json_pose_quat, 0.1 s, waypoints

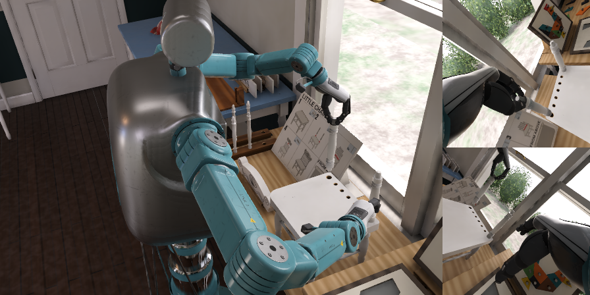R 416 -300 362, 34 25 -91, 73 54 42, 96, tips 15 -12 123, 21 106 124, 4 106 125. L 516 72 437, 0 0 -100, -90 44 0, 7, tips 15 -35 124, 24 -57 125, 6 -56 125. Base. Camera -70 -994 1216, 16 79 -59, 97 -25 -7
{"right": {"position": [0.416, -0.300, 0.362], "rotation": [0.099, 0.442, 0.871, 0.193], "gripper": 0.096, "thumb": [0.015, -0.012, 0.123], "index": [0.021, 0.106, 0.124], "middle": [0.004, 0.106, 0.125]}, "left": {"position": [0.516, 0.072, 0.437], "rotation": [0.000, 0.528, -0.849, -0.002], "gripper": 0.007, "thumb": [0.015, -0.035, 0.124], "index": [0.024, -0.057, 0.125], "middle": [0.006, -0.056, 0.125]}, "base": [0.000, 0.000, 0.000]}

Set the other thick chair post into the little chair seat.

{"right": {"position": [0.416, -0.300, 0.363], "rotation": [0.094, 0.444, 0.869, 0.197]}, "left": {"position": [0.516, 0.073, 0.429], "gripper": 0.000, "thumb": [0.016, -0.046, 0.121], "index": [0.023, -0.052, 0.123], "middle": [0.005, -0.050, 0.122]}, "base": [0.000, 0.001, 0.000]}
